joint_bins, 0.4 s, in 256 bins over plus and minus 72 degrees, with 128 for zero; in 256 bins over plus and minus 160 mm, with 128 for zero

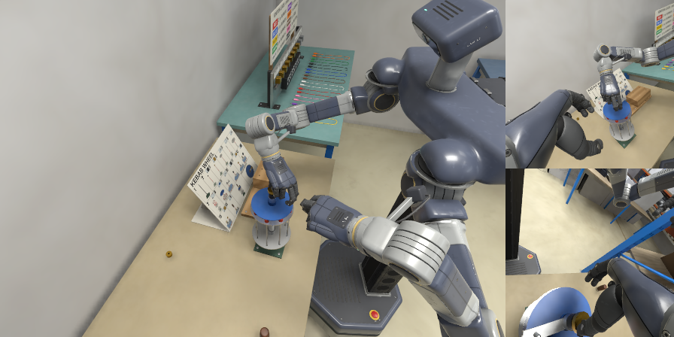R joints 1 70 -55 72 91 -97 -60, 414 88 1076, 3 0 -100, -61 79 -2, 69, tips 5 -6 123, 24 78 126, 6 77 125, -10 40 66, -21 39 60. L joints 90 71 -40 108 120 -96 -4, 333 291 1237, 0 -42 -91, -79 55 -25, 50, tips 14 -14 124, 24 -79 126, 6 -80 125, -10 -40 66, -21 -39 60. Torso joints 646. Base. Camera 459 649 1753, 6 -71 -71, -100 -5 -4

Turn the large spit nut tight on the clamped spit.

128 128 128 128 128 128 128 114 129 139 127 128 128 128 128 128 128 128 128 128 128 128 128 128 128 128 128 128 128 128 133 128 128 128 128 128 128 128 128 128 128 128 128 128 128 128 128 128 128 128
